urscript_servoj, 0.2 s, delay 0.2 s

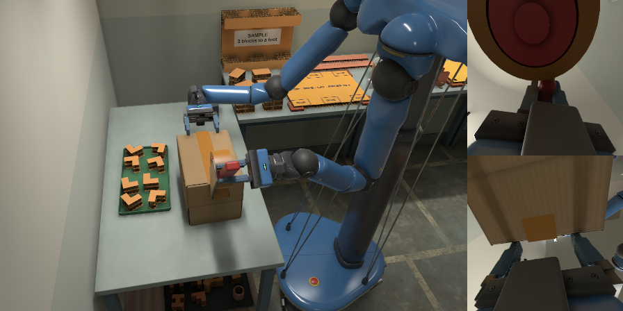R joints 5 29 60 88 -101 88, 577 -38 208, -10 99 -3, -100 -10 0, 94. L joints 25 -8 138 25 -42 -162, 528 354 366, 99 14 0, -12 79 -60, 26. Torso joints 714. Base. Camera 567 1056 1048, -7 -75 -66, -100 7 3
servoj([0.0850, 0.5011, 1.0493, 1.5339, -1.7547, 1.5442]) # right
rq_move(0) # right
servoj([0.4326, -0.1478, 2.4027, 0.4365, -0.7357, -2.8276]) # left
rq_move(184) # left
set_torso([0.714])
set_base([0.000, 0.000, 0.0000])

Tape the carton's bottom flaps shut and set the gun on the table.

servoj([0.0819, 0.5015, 1.0380, 1.4967, -1.7508, 1.5251]) # right
servoj([0.4905, -0.0591, 2.4462, 0.4480, -0.8695, -2.7352]) # left
rq_move(255) # left
set_torso([0.713])
set_base([0.000, 0.000, 0.0002])
